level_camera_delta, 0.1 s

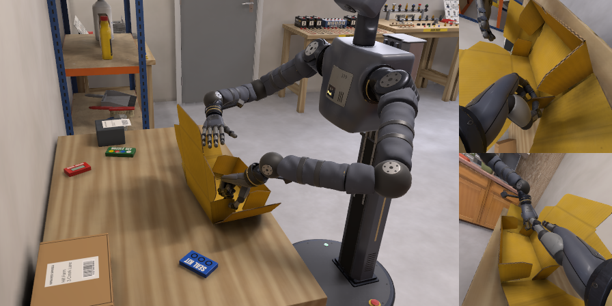R -5 659 1350, 14 87 -47, -5 -47 -88, 34, tips 68 95 79, 26 140 101, 4 148 107, -17 134 108, -39 109 97. L 18 727 1091, -42 88 -23, 49 1 -87, 0, tips 17 -37 106, 19 -51 107, 6 -46 63, -10 -43 55, -22 -42 51. Base. Camera 778, 2 45 90, 100 -4 0

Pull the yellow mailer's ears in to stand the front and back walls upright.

R499501499500500500496t491507496i501503496m500504496r500509492l498512489 L499506497500500499501t504485491i502511494m500500501r500501500l500500500
